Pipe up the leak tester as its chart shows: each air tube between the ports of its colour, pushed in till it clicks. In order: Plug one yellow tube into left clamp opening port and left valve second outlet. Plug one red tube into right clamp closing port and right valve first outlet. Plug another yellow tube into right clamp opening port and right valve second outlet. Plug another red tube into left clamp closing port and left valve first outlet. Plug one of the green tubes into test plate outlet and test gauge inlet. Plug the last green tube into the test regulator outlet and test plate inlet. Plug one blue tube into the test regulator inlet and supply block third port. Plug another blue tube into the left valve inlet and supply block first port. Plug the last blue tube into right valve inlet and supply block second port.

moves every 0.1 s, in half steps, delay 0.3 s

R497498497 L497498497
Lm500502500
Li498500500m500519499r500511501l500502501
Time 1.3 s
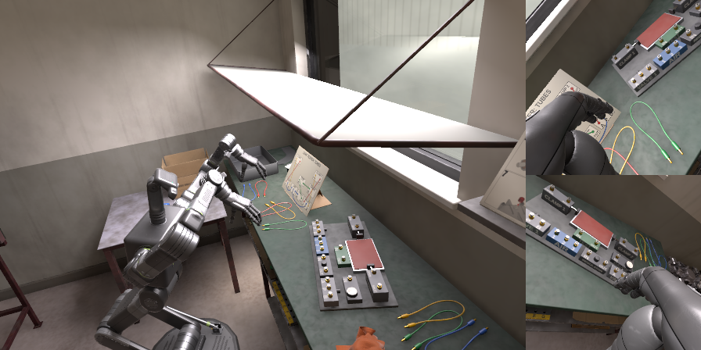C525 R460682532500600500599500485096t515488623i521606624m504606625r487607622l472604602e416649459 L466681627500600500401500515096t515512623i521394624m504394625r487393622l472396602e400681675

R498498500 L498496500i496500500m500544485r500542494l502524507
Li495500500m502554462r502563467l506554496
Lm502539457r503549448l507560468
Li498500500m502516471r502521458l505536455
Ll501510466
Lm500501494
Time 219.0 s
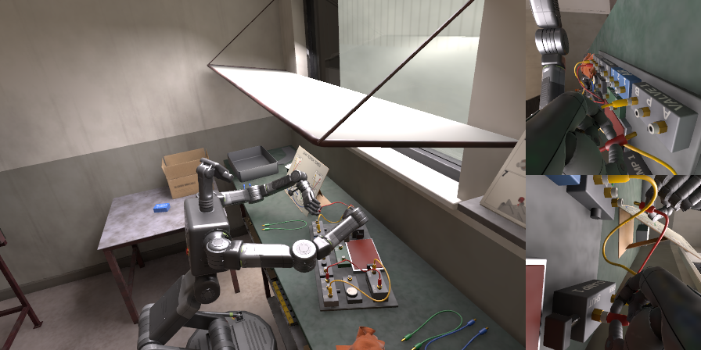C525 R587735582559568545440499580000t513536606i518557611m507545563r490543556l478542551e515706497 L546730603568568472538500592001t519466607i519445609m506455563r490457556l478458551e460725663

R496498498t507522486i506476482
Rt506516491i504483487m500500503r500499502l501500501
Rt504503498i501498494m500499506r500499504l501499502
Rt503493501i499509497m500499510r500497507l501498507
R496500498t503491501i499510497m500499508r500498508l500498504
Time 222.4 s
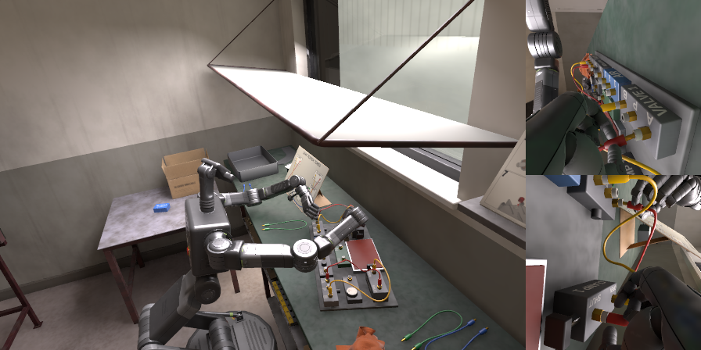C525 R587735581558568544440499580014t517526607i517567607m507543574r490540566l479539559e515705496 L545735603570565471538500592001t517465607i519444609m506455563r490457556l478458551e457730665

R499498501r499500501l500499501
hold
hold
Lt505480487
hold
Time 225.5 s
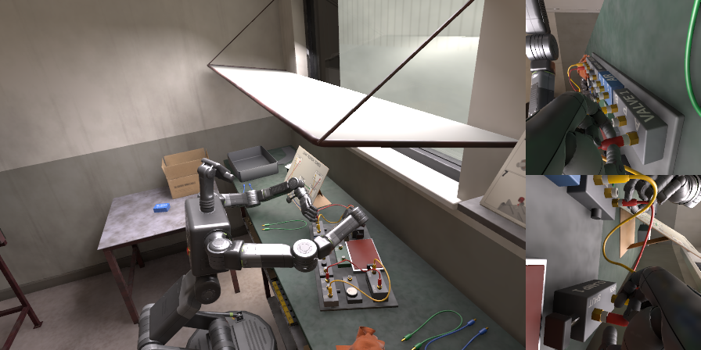C525 R587735582559568544440500580014t517526607i517567607m507543574r490541566l479539560e515705496 L543739604570565471538500593002t517466605i518441607m506456569r490459560l478460554e454733666

Lt500501500m500500504r500499504
Rr499500500l500500499 Li500502500l500500502
Lt500499500i500501500
Lt500499500
hold
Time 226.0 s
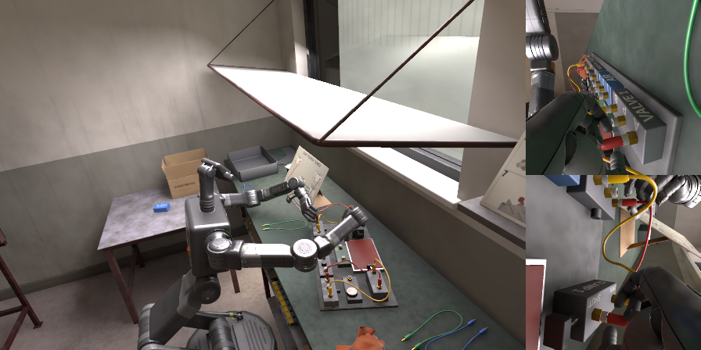C525 R587735582559568544440500580014t517526607i517567607m507543574r490541566l479539560e515705496 L543739604570565471538500592014t517474606i517433608m506457574r490460568l478460558e454733666

Lr501500500
Rr501500501 Lr500500499l501501501
R495494494 L494494503
R491486484l501500500 L487486512
R485472468 L476474527
R477460454 L466460539e477480531
R470448438499502501500 L455448552501500501500e470474538
R464440425497504503500 L445438561500500506500r500500499e465468542
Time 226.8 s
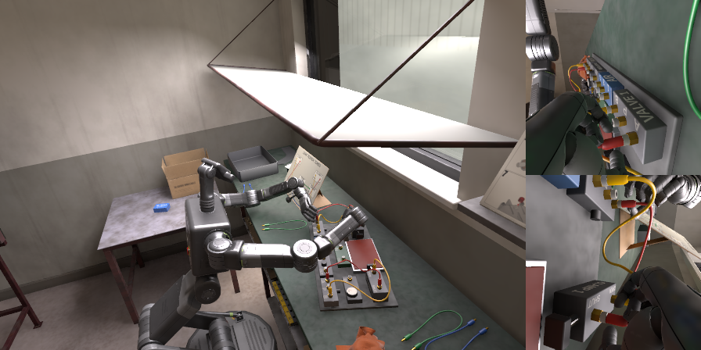C525 R586734580558568544440500580014t517526607i517567607m507543574r490540566l479539559e514704492 L541738606570565471538500592013t517473606i517433608m506457574r490460567l479461560e453732668

R461436419492508510500 L436440566501498518500
R461436424487518515500 L430448563501494534500
R462442434483526520500 L427474550502492547500
R462448440482532522500 L421508531504490555500
R462456446485534522500 L420536513506488557500
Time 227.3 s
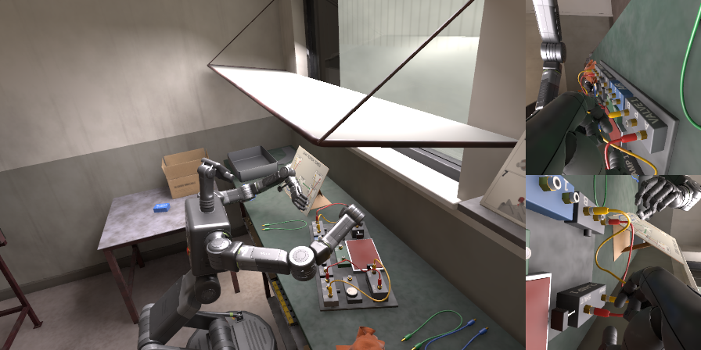C525 R579720563558571539443500582014t517526607i517567607m507543574r490540567l479539559e509697475 L529725620565570472537503593013t517473606i517433608m506457574r490460566l479461560e444724678

R463460450485536519500e477456469 L423546505507488556500
R463464453488538516500e475456469 L426546505510488556500e481494512
R461464454491542517500 L427544506511488557500
R461464454494544517500 L427538506513486553500
R461468454495546515500 L425538509516486553500
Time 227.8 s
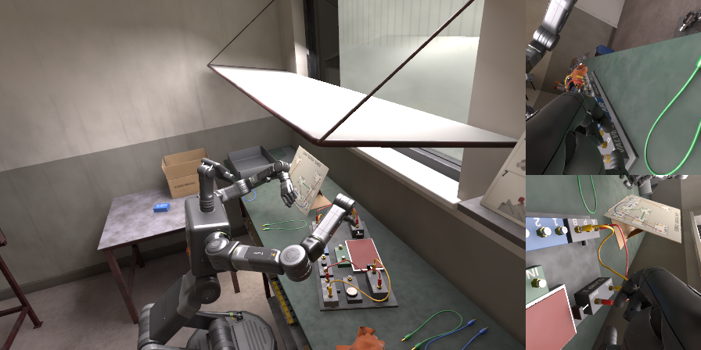C525 R569710548552584513468505595014t517526607i517567607m507543574r490540567l479539559e503686465 L508731626530593480524513596013t517473606i517433608m506457574r490460566l479461560e439721682

R463468456498546513500 L429526511516488550500
R461466457499548511500 L433514512515490546500
R458464454501548510500 L443512511514492536500
R453462454505550509500e466480469 L456524511513492529500
R451462452507548507500e463484466 L471532507510494523500
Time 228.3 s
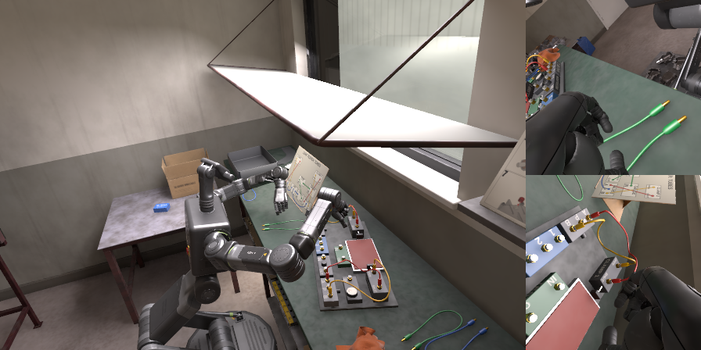C525 R560702536542590491506507600014t517526607i517567607m507543574r490540567l479539559e496679457 L489740629487599493508508599013t517473606i517433608m506457574r490460566l479461560e434720685

R450462454510544508500e465490467 L486534502506496516500
R452464459510538505500e469496472 L494522500502498509500
R455466462508532503500e472498475 L499512499
R462472470507524502500e476498479
R471476477504516502500
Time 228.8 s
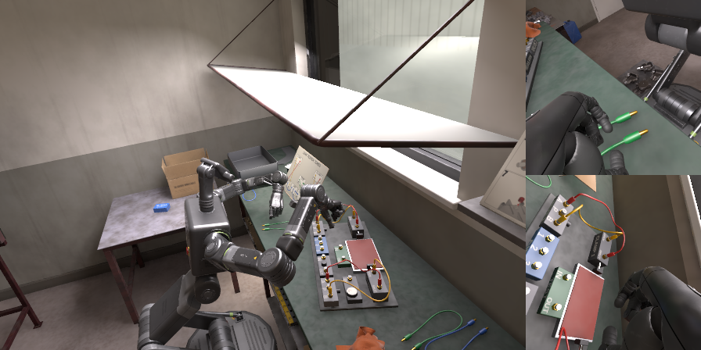C525 R548693524530594482544503590014t517526607i517567607m507543574r490540567l479539559e487677449 L480746631467594500502500600013t517473606i517433608m506457574r490460566l479461560e432722685

R481486485501510501500
R490492492501504501500
hold
hold
hold
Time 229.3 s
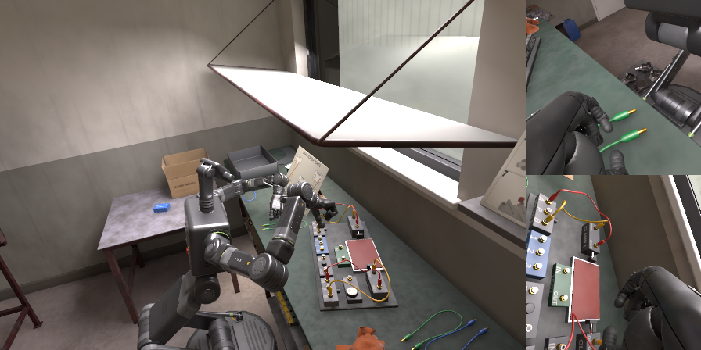C525 R541688518526595482558500581014t517526607i517567607m507543574r490540567l479539559e483676445 L480747631466594500501500600013t517473606i517433608m506457574r490460566l479461560e433722685

L492500497
L485506492
L479514489
L478520488
L482524489
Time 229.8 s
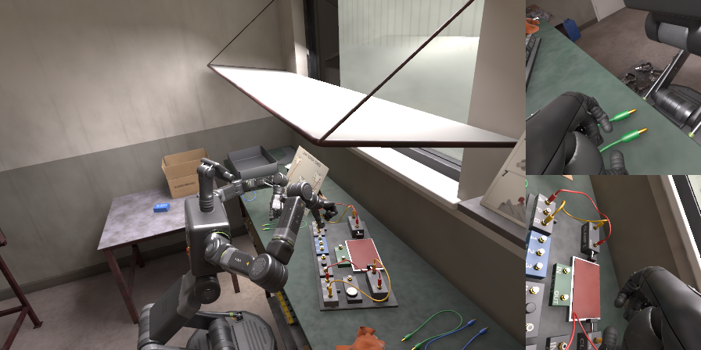C525 R541688517525595482558500581014t517526607i517567607m507543574r490540567l479539559e483677445 L480748631466594500501500600013t517473606i517433608m506457574r490460566l479461560e432722685

L488526492
L493524495
L496520498
L497516500
L497512500
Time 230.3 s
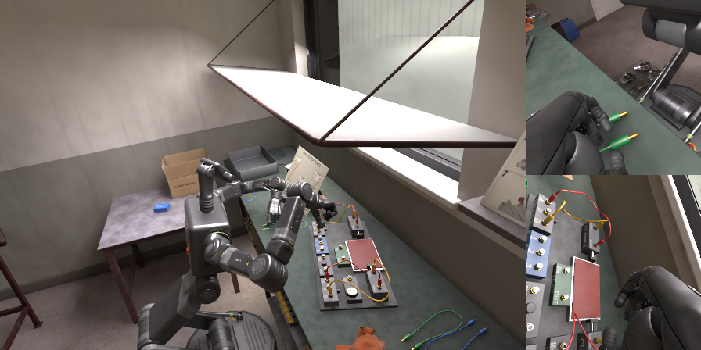C525 R541688517525595482558500582014t517526607i517567607m507543574r490540567l479539559e483677445 L476753628466594500501500600013t517473606i517433608m506457574r490460566l479461560e429724686

L497508506
L498508510t500497500i500503500
L498506510t500495500i500505500e496494504
hold
L499502501i501505500
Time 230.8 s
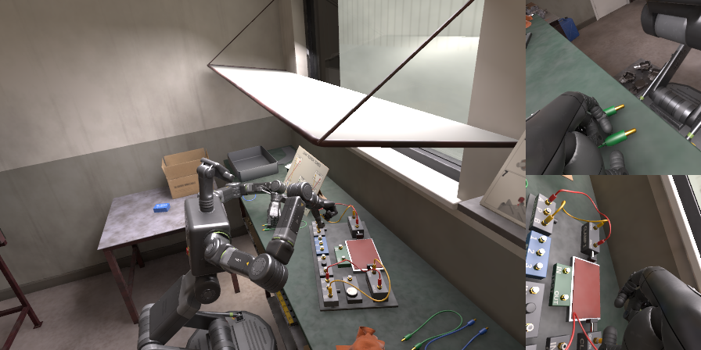C525 R541688517525595482558500582014t517526607i517567607m507543574r490540567l479539559e483677445 L476757629466594500501500600013t517473606i517433608m506457574r490460566l479461560e428726686

Li501505500
L499504499t500499500i501505500
Lt499498500i500505500
L497504500t499497500i500505500
Lt500497499i500503498
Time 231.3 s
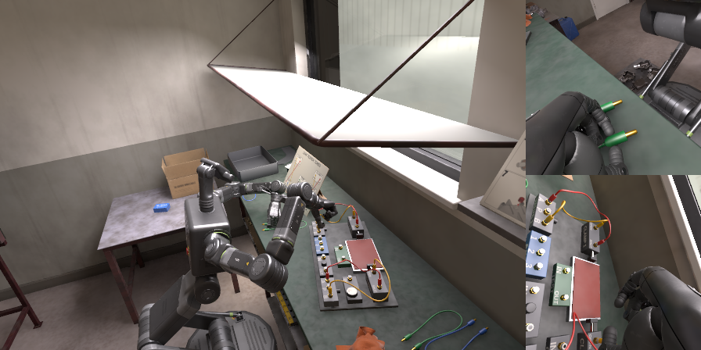C525 R541688517525595482558500582014t517526607i517567607m507543574r490540567l479539559e483677445 L476758630466594500501500600004t518468606i518440608m506457574r490460566l479461560e427725686

L499506501t501489495i502510494m500500497r500500498l500499498
Lt502482490i504516489r500500497l501500497
L497496500t502481489i504518488m500500497r500500497l501500497
L497486500t502480489i504518489m500500497r500500497l501500498
L497476500m500500497r500500497l500500498
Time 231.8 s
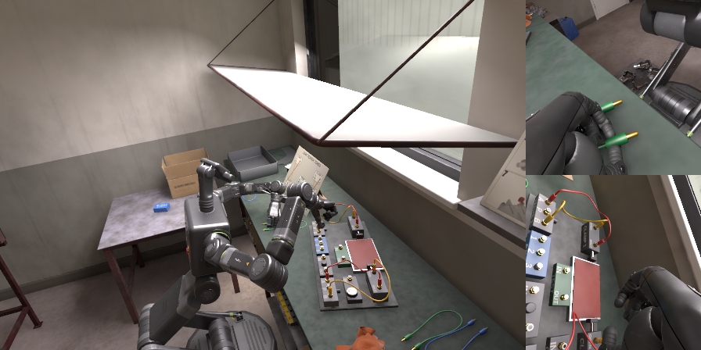C525 R541688517525595482558500582014t517526607i517567607m507543574r490540567l479539559e483677445 L476758629466594500501500600001t518466605i519444606m506456572r490460565l479461558e427725686

L499470499t501483491i503515491m500500497r500500497l500500498
L497466500t501488493i503512493m500500497r500500497l500500498
R497498500 L497464500t501491495i502509495m500500497r500499497l500499498
L499472501m500500497r500499497l500499498
Lm500500497l500499498
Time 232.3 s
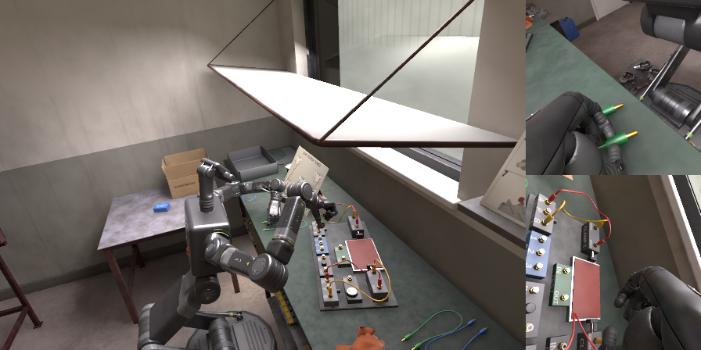C525 R541688518525595482558500582014t517526607i517567607m507543574r490540567l479539559e483677445 L476754629466594500501500600000t518465606i519444607m506456568r490460560l479461554e428723686

hold
Lm500499498r499499499l500499499
hold
L499490499
L501476499501498499500r500498499
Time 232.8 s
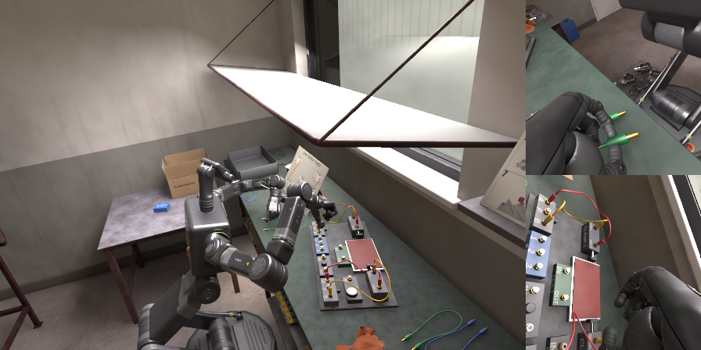C525 R541688518525595482558500582014t517526607i517567607m507543574r490540567l479539559e483677445 L476750630466594500501500600001t518465606i520444607m507456563r490459557l478459551e429722686

L504454499502498493500
L506436497505496485500
L506416495508492474500
L506400495512488462500
L506390495512488454500e489442515
L506390495514488450500
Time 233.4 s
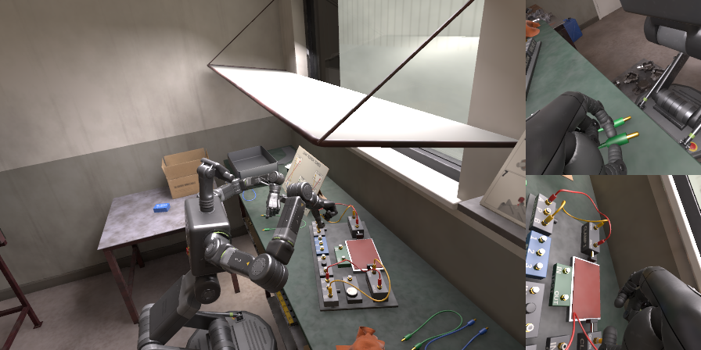C525 R541688518525595482558500582014t517526607i517567607m507543574r490540567l479539559e483677445 L477740629472596502499498600001t518465606i520444607m507455562r490457556l478459551e430717687

R494500508 L506392495514488447500
R489504521 L504398496513488445500
R478510539 L504404496510488445500
R470516557499498499500 L504408496510490445500
R460522574495490494500e519478526 L504408496510492445500
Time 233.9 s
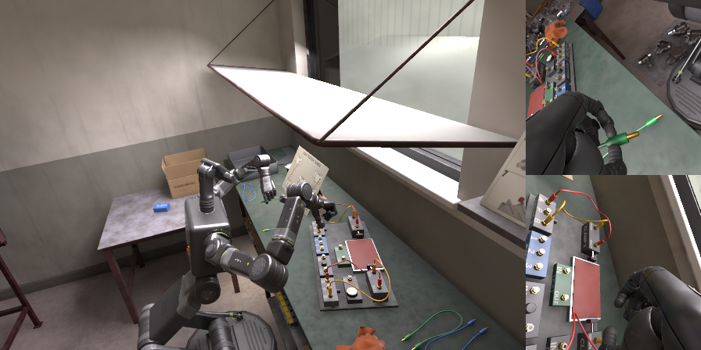C525 R540688518525595482558500582014t517526607i517567607m507543574r490540567l479539559e484677446 L481714628512598512486489598001t518465606i520444607m506455562r490457556l478459551e427704690

R452530592491480487500 L504408496508494444500
R444532605487468480500 L504406496509496441500
R438536610486458475500 L504404496507496442500t502489495
R438536607484452474500e534474555 L507398496507498442500t502491495i500509495
R438536602487450474500e531476555 L510390493506498444500
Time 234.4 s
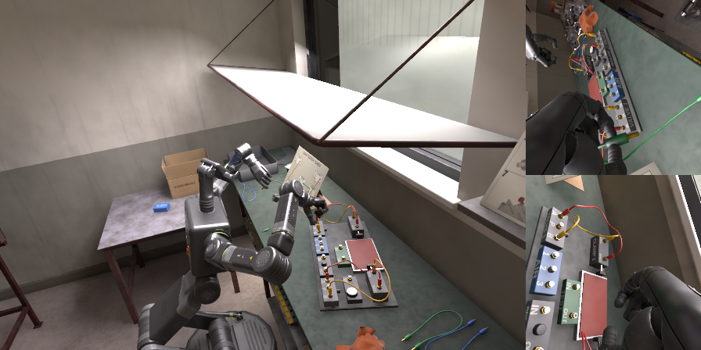C525 R532694536533593480550501586014t517526607i517567607m507543574r490540567l479539559e489672453 L484690627555581522474491596001t518465606i520444607m507455562r490457556l478459551e424697691

R444530594490448474500e530484554 L510382493505500452500
R446528587494448476500e529494550 L512374492504500466500t501488494i502510494
R448528582497446476500 L515376492504500480500t501489494i502510495
R451526577498446477500 L513388491t501488494i502510494
R450524575502444479500 L505406490t502486493i503512493
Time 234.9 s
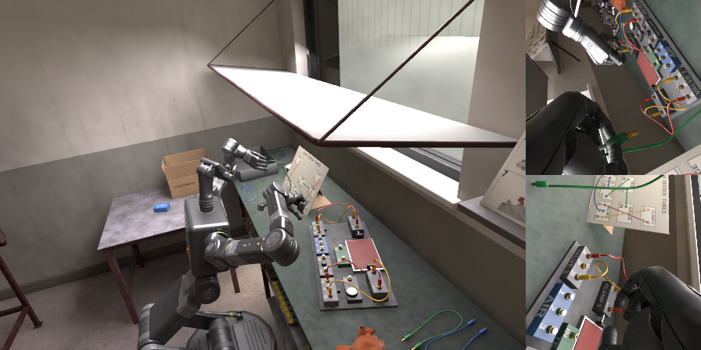C525 R519702562559580489512505599014t517526607i517567607m507543574r490540567l479539559e497667467 L488662627584548527470499595001t519466606i519444607m507455562r490457556l478459551e427688689

R450522573505444479500 L491434487t502484491i503514491
R448524571509446481500e525526531 L484456485t502482489i504516489
R448522574512446481500e527530535 L482468486t502486492i503513492m500499500l500499499
R447524578516446482500e531540540 L486476491t501491495i502509495m500499499r500499499
R448524582521446484500e530546543
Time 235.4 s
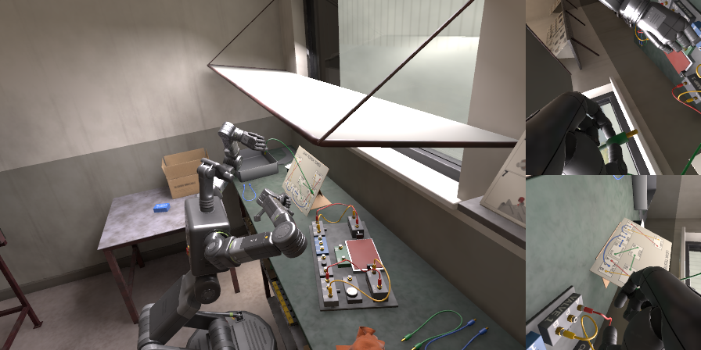C525 R507709583571567520467507594014t517526607i517567607m507543574r490540567l479539559e504671477 L489640625586543527470500595000t519465606i519444607m507455562r490457556l478459551e436674682

R460524587522450486500 Lm500500501
R486518591519460488500
R511510584515474492500
R526504571
R530500551504496499500
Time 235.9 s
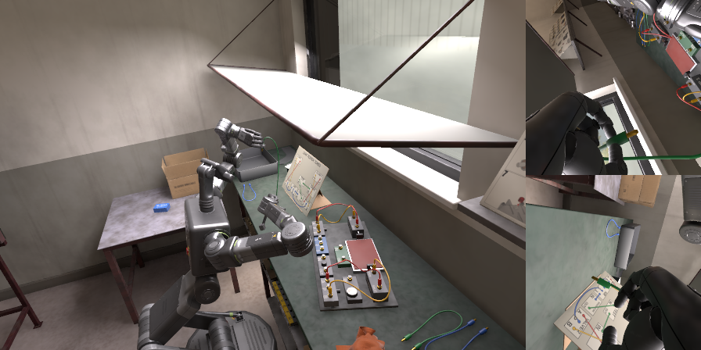C525 R495714605562552559430502572014t517526607i517567607m507543574r490540567l479539559e511681489 L487636624586543528470500595001t519465606i519444608m506454562r490456555l478458550e436672681

R525498537
R517498519
R508498506
hold
hold
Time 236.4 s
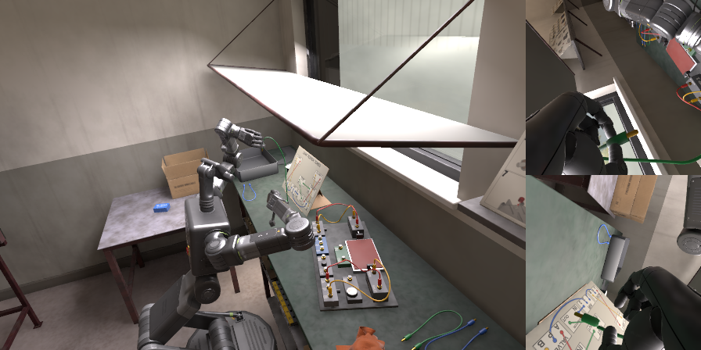C525 R501715620558547567424500565014t517526607i517567607m507543574r490540567l479539559e513681499 L487636624586543528470500595001t519465606i519444608m506455563r490456555l478458550e436672681

hold
hold
hold
R499498496 L499498496
Le496498501
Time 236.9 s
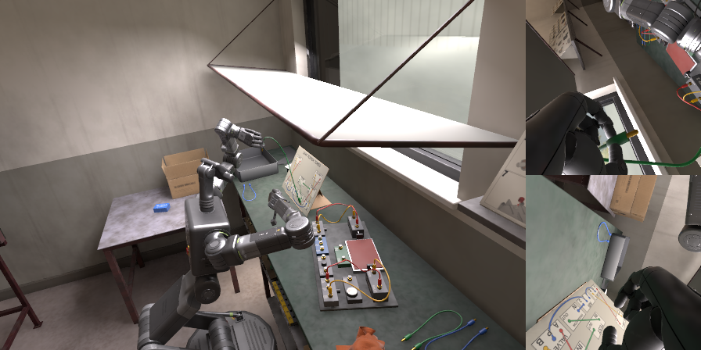C525 R501715621558547567424500565014t517526607i517567607m507543574r490540567l479539559e513681499 L487636624586543528470500595001t519465606i519444608m506455563r490456555l478458550e436672681

hold
hold
hold
hold
hold
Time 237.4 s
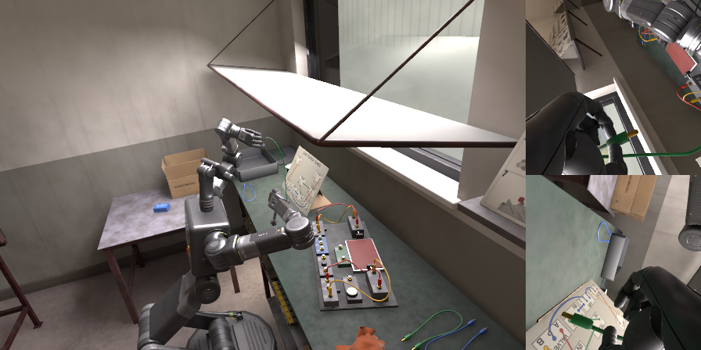C525 R501715620558547567424500565014t517526607i517567607m507543574r490540567l479539559e513681499 L487636624586543528470500595001t519465606i519444608m506455563r490456555l478458550e435672681

hold
hold
hold
hold
hold
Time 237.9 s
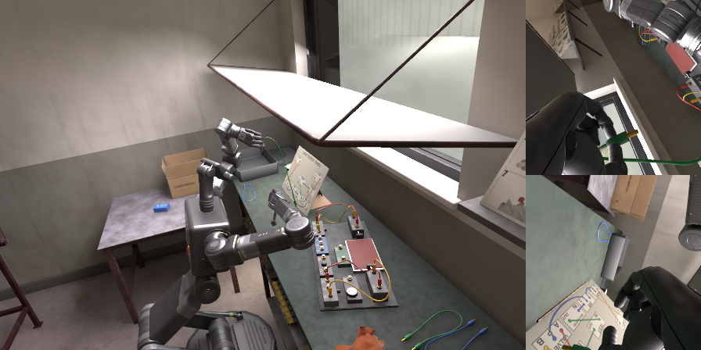C525 R502715620558547567424500565014t517526607i517567607m507543574r490540567l479539559e513681499 L487636624586543528470500595001t519465606i519444608m506455563r490456555l478458550e435672681

hold
hold
hold
hold
hold
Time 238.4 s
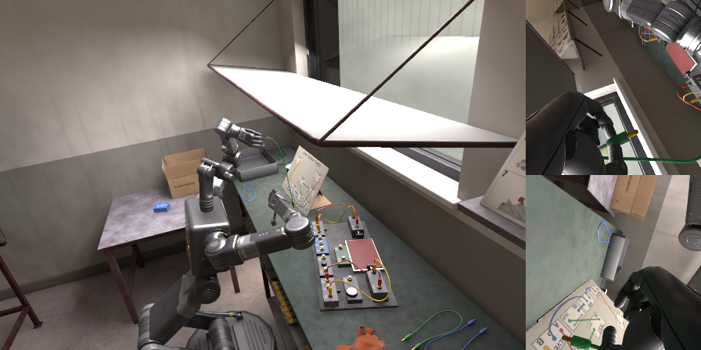C525 R501715620558547567424500565014t517526607i517567607m507543574r490540567l479539559e513681499 L487636624586543528470500595001t519465606i519444608m506455563r490456555l478458550e435672681

hold
hold
hold
hold
hold
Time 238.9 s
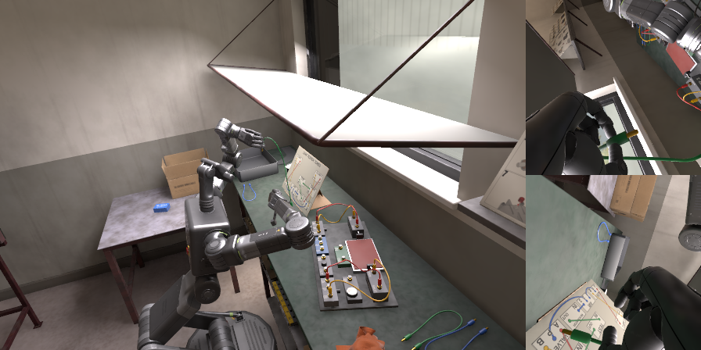C525 R501715620558547567424500565014t517526607i517567607m507543574r490540567l479539559e513681499 L487636624586543528470500595001t519465606i519444608m506455563r490456555l478458550e435672681

hold
hold
hold
hold
hold
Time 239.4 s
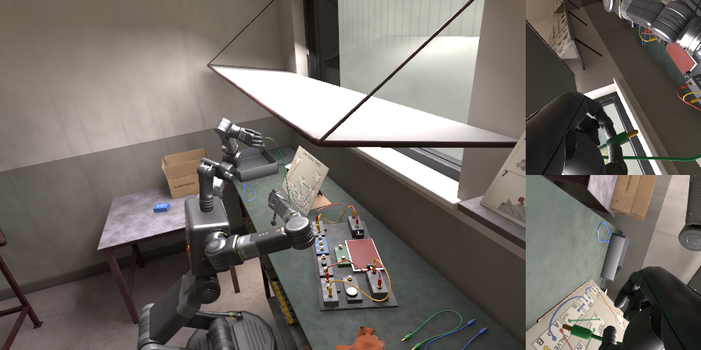C525 R501715620558547567424500565014t517526607i517567607m507543574r490540567l479539559e513681499 L487636624586543528470500595001t519465606i519444608m506455563r490456555l478458550e435672681

hold
hold
hold
hold
hold
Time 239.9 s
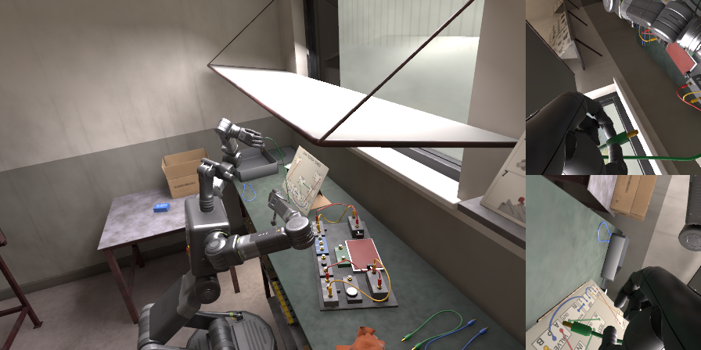C525 R501715620558547567424500565014t517526607i517567607m507543574r490540567l479539559e513681499 L487636624586543528470500595001t519465606i519444608m506455563r490456555l478458550e435672681

hold
hold
hold
hold
R504514496
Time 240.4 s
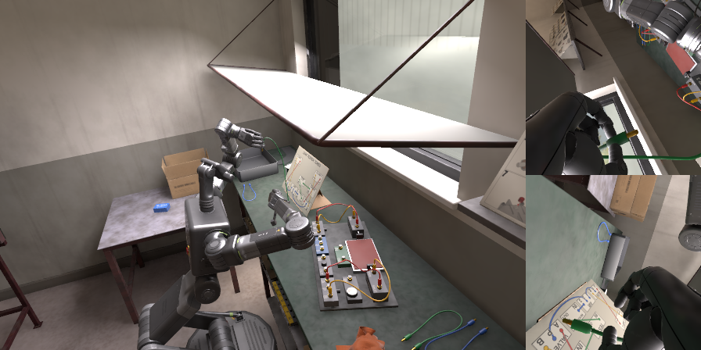C525 R501715620558547567424500565014t517526607i517567607m507543574r490540567l479539559e513681499 L487636624586543528470500595001t519465606i519444608m506455563r490456555l478458550e435672681

R513528496500500497500
R525538504499500496500
R532534514497500494500
R533526524
R528514525
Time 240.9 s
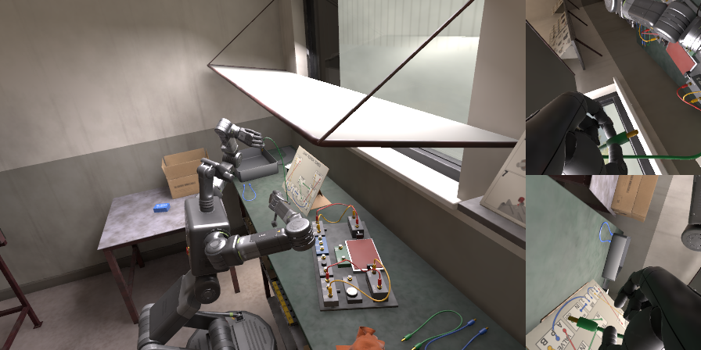C525 R503719620558546567424501565014t517526607i517567607m507543574r490540567l479539559e514685499 L487636624586543528470500595001t519465606i519444608m506455563r490456555l478458550e435672681

R522506521
R518500516t500503499i500498500
R509498510t501505499i501495500
R505496506
Rt500503500i500495500
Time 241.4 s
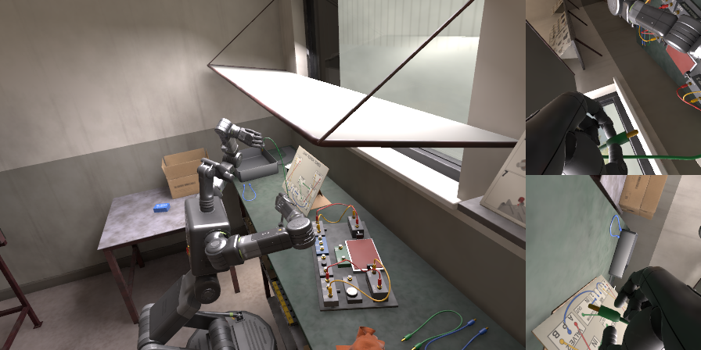C525 R510724626559546566424503565014t517526607i517567607m507543574r490540567l479539559e514685504 L487636624586543528470500595001t519465606i519444608m506455563r490456555l478458550e435672681

R501498501i500495500
R500498500t500501500
R500498500t500502500i501495500
R500498500t500503500i500495500
Rt501500500i500499500
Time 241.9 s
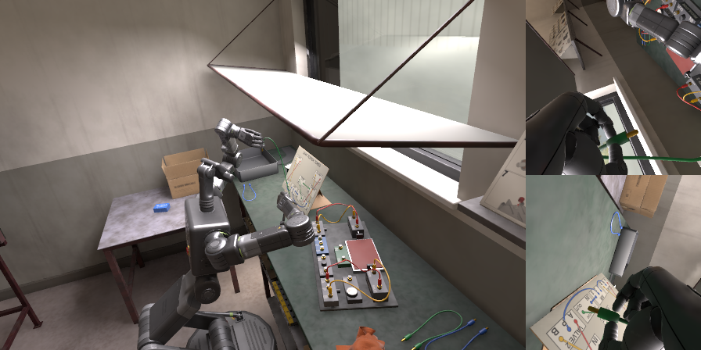C525 R512724628559546566424503565005t517532606i518560608m507543574r490540567l479539559e514684506 L487636624586543528470500595001t519465606i519444608m506455563r490456555l478458550e435672681

R500498500t501509496i502492495m500500499r500500498l500500499
Rt502517491i504485490m500500497r500500497l500500497
Rt502522487i504480486
Rm500500497r500500497l501500497
Rt503522487m500500497r500500497
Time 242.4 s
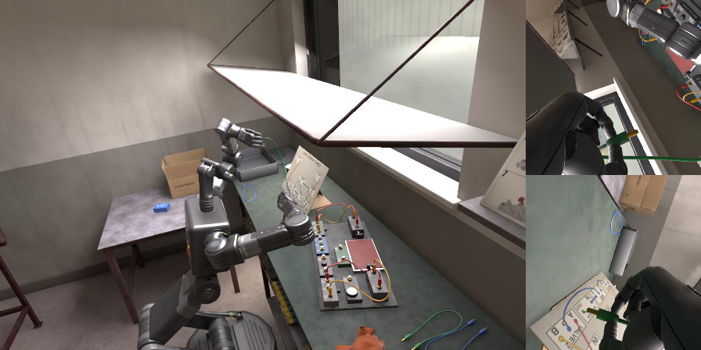C525 R513724629559546566424503565001t518534606i519556608m507543573r490540565l479539559e514683506 L487636624586543528470500595001t519465606i519444608m506455563r490456555l478458550e435672681

Rt502518490i503483489m500500497l501501498
Rt502513493i503487492m500500497r500500497l500500498
Rt501510495i502490494m500500497l500500498 B497500496
Rm500500497r499500497l500500498 B489499483
Rm500500497r499501497l500501498 B478499465
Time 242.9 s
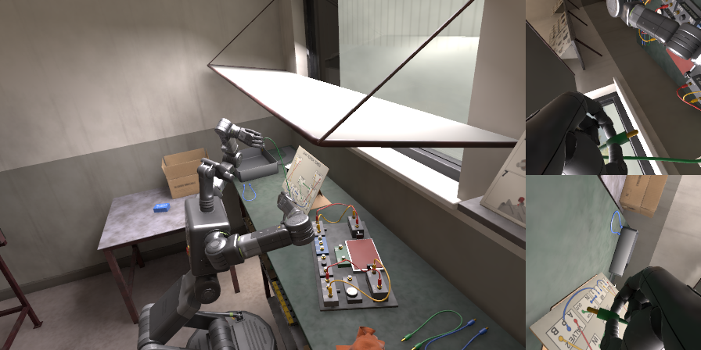C525 R513724629559546566424503565000t518535606i519557608m507543568r491540561l480540555e514683506 L487636624586543528470500595001t519465606i519444608m506455563r490456555l478458550e435672681

B468498449
Rt501511494i499489493m500501498l500501499 B462498439
Rt502511493r500501499 B458498434
Rm500501499l500501499 B460499437
Rt502513493i503487492r500502499 B465499445
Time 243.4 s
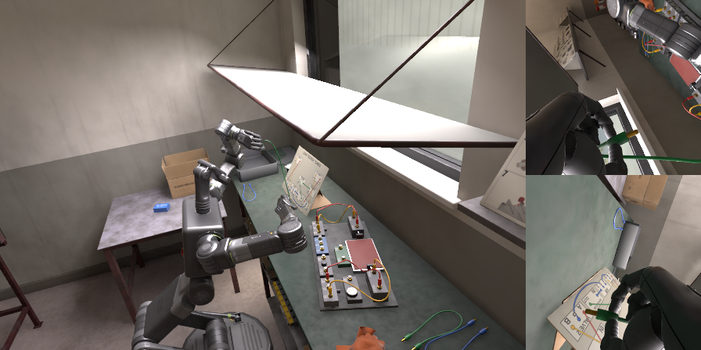C525 R511724612566546559432503573000t517535607i521557609m507544564r490541557l479541552e494683487 L485636610589543518481500598001t519465606i519444608m506455563r490456555l478458550e441671671

Rt501513493 B474499458
B485499474
Rt501514492i503486491
hold
hold
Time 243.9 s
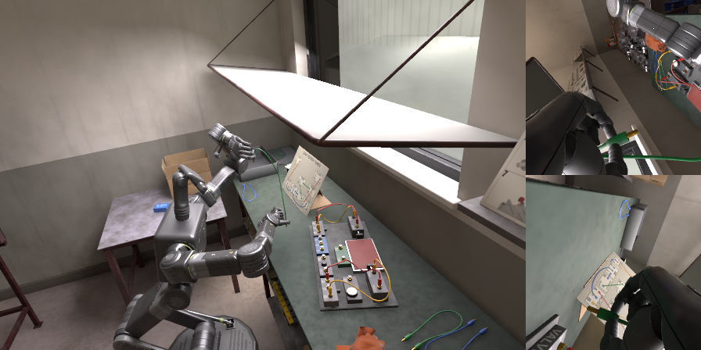C525 R502724585577546545448503585001t518535606i518557608m507545563r490543556l478542551e466683468 L476636588591542500500500600001t519465606i519444608m506455563r490456555l478458550e445672658

hold
hold
hold
hold
hold
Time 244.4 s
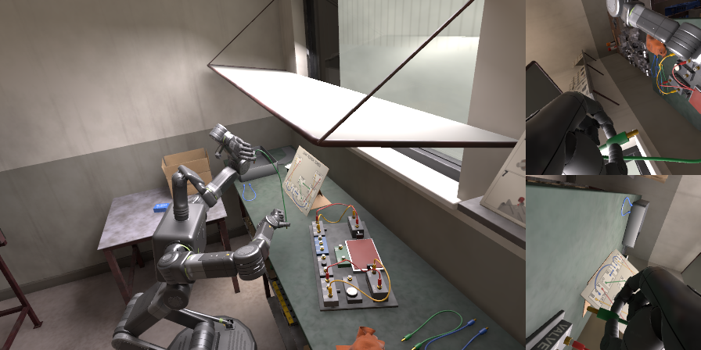C525 R503724584577546545448503586001t518535606i519557608m507545563r490543556l478542551e466683468 L478636587590543499501500600001t519465606i519444608m506455563r490456555l478458550e446672658

R505492487500502500500
R511486472500506500500 L498498496
R520478454499512502500 L506506490
R526474441499516502500 L519518483499502502500
R537468427498522503500 L537534475497504505500
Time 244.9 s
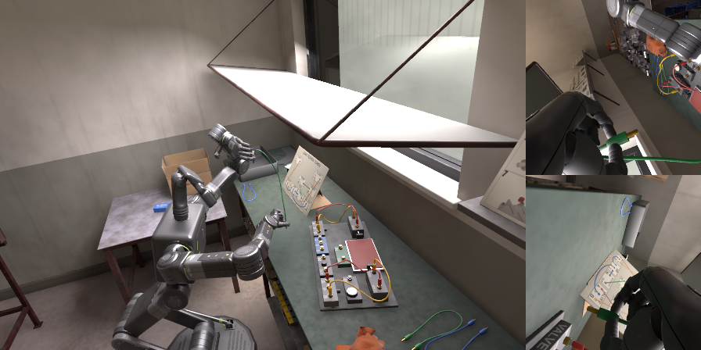C525 R504724583577546544449503586001t518535606i519557608m507545563r490543556l478542551e465682466 L477636587590543499501500600001t519465606i519444608m506455563r490456555l478458550e446672658

R547464414495530504500 L550546469494506506500
R551462402497536505500t501515491i503485490 L567558460493506508500
R553462399497540505500 L577568454492506509500
R556464394499544506500 L586578446491506511500
R555466396498546508500 L588580442491506511500
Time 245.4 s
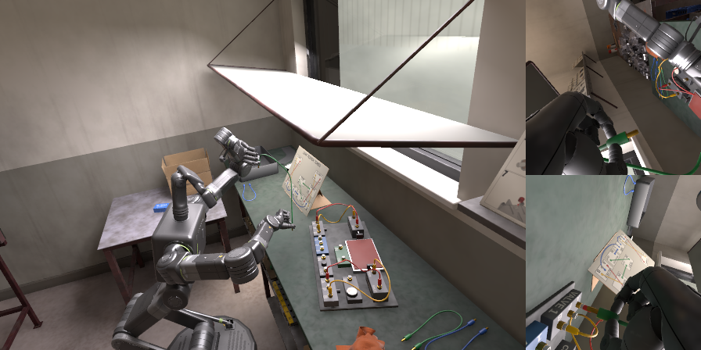C525 R513717565583549528466504594001t518535606i519557608m507545563r490543556l478542551e458676455 L485644582589546496503503600001t519465606i519444608m506455563r490456555l478458550e450679657

R557472392500548509500t502516491e475484472 L591584441493504512500r500501501l501501501
R558476395501548510500t502517490i504483488e480486479 L591582441493504512500t501489494i502511494
R559484393502548508500e484490484 L589582440495500513500t501486493i502513492
R559490393502548508500t502518489 L588582438498498512500t501484491i499515490
R559494393504548509500i504482487 L587580437500498512500t503482489i497516489
